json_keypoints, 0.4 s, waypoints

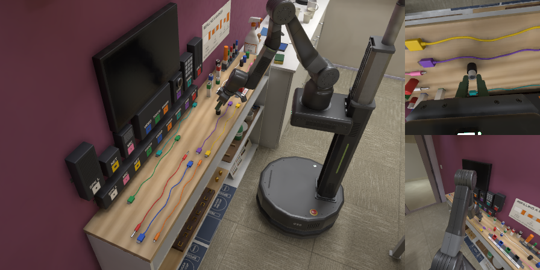R 552 156 49, 42 -7 -91, 17 99 0, 18. Base. Camera 265 1527 1113, 19 -71 -67, -96 -26 0
{"arm": {"points": [502.5, 164.0, 157.5, 549.1, 137.0, 48.6, 555.6, 174.6, 48.7]}, "base": [0.0, 0.0, 0.000]}

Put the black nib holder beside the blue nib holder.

{"arm": {"points": [502.2, 163.9, 165.4, 549.5, 138.3, 56.7, 555.2, 173.3, 56.7]}, "base": [0.0, 0.3, 0.000]}
